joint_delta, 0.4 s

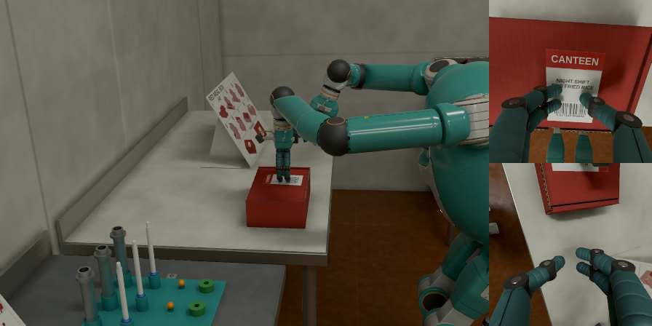R joints 88 59 -48 124 71 -101 83, 480 -139 957, 37 1 -93, 93 -8 36, 15, tips 0 -16 145, 12 15 146, -12 15 147. L joints 101 36 -64 79 -97 96 -26, 548 35 901, 0 0 -100, 2 -100 0, 24, tips 0 21 145, 12 -20 146, -12 -20 147. Torso joints 424. Base. Camera 360 1636 1548, 18 -92 -35, -98 -17 -5

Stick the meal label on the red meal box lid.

R501500500499500500499501t500500500m500500500 L497522509573515515552500t500500500i500499501m500500500 B500500500
